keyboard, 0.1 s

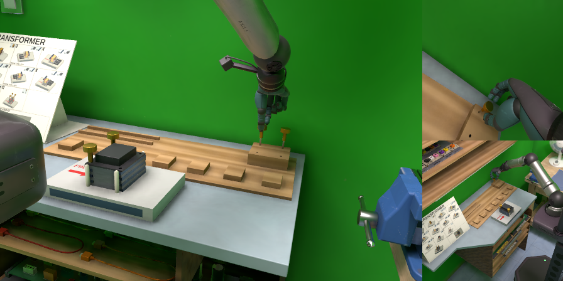R 152 257 862, 3 99 12, 27 -13 95, 32, tips 15 23 125, 24 70 125, 6 71 125, -10 40 66, -21 39 59. Base. Camera 361, 2 34 94, 100 -6 0

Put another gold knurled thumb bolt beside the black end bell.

> f1
